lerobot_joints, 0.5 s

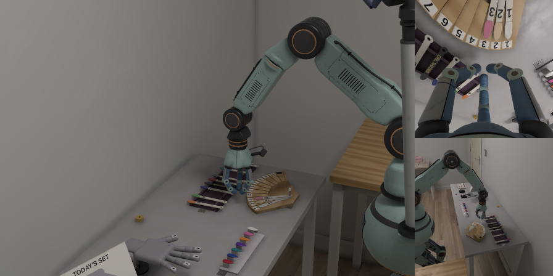R joints -1 38 102 3 34 -110, 484 14 845, -2 3 -100, -32 95 3, 13, tips 0 -15 146, 12 7 146, -12 7 146. Torso joints 282. Base. Camera -230 1511 1753, 44 -80 -40, -88 -47 -3
{"j1.pos": -0.7, "j2.pos": 37.7, "j3.pos": 101.8, "j4.pos": 2.8, "j5.pos": 34.1, "j6.pos": -110.3, "grip.pos": 9, "thumb_x.pos": 0.0, "thumb_y.pos": -14.8, "thumb_z.pos": 146.4, "index_x.pos": 12.0, "index_y.pos": 7.1, "index_z.pos": 146.4, "middle_x.pos": -12.2, "middle_y.pos": 7.2, "middle_z.pos": 146.3, "t1.pos": 282.0, "forward.pos": 0.0, "left.pos": 0.0, "turn_left.pos": 0.0}

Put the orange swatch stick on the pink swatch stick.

{"j1.pos": -5.9, "j2.pos": 48.5, "j3.pos": 81.3, "j4.pos": 2.8, "j5.pos": 43.3, "j6.pos": -90.5, "grip.pos": 9, "thumb_x.pos": 0.0, "thumb_y.pos": -14.2, "thumb_z.pos": 146.2, "index_x.pos": 11.9, "index_y.pos": 7.1, "index_z.pos": 146.4, "middle_x.pos": -12.4, "middle_y.pos": 7.2, "middle_z.pos": 146.3, "t1.pos": 282.0, "forward.pos": -0.3, "left.pos": 0.2, "turn_left.pos": 0.0}
